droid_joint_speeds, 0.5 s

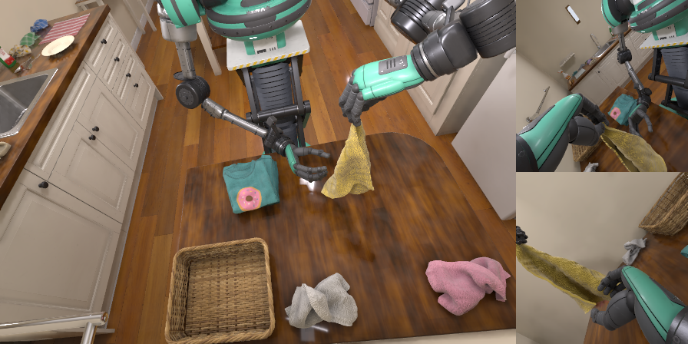R joints 15 17 -68 79 71 38 46, 423 113 917, 36 93 11, 93 -37 1, 35, tips 15 22 124, 21 71 125, 4 72 125, -13 72 122, -27 74 109. L joints 61 34 -31 75 103 -108 -67, 479 168 1164, -7 -19 -98, 29 93 -21, 0, tips 12 -51 120, 21 -54 125, 4 -57 127, -13 -49 122, -28 -50 110. Torso joints 372. Base. Camera 853 16 1556, -56 -13 -82, 7 98 -20

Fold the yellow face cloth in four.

[-0.29, -0.43, 0.20, -0.19, 0.06, 0.42, -0.47, 0.64, 0.000, 0.000, 0.000, 0.000, 0.000, 0.000, 0.000, 0.000, 0.000, 0.000, 0.000, 0.000, 0.000, 0.000, 0.000, 0.00, 0.00, 0.00, 0.00, 0.00, 0.00, 0.00, 1.00, 0.000, 0.000, 0.000, 0.000, 0.000, 0.000, 0.000, 0.000, 0.000, 0.000, 0.000, 0.000, 0.000, 0.000, 0.000, 0.000, 0.000, 0.000, 0.000]
